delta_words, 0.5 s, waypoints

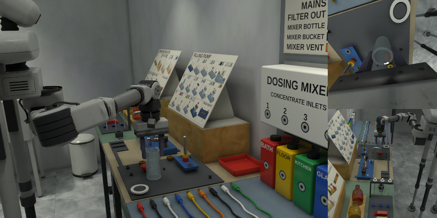R -58 395 1022, 0 100 0, -95 0 -30, 51. Base. Camera 485, -1 23 97, 100 5 0

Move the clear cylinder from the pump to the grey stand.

R down 3 tipaway 0 close 6 B500500500
